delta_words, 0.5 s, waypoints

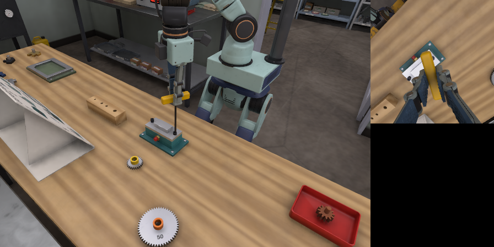R -19 390 607, 0 100 0, 44 -1 -90, 17. Base. Camera 596, 2 63 78, 100 -3 0

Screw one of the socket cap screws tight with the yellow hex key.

R down 8 near 1 cw 31 close 16 B500500500
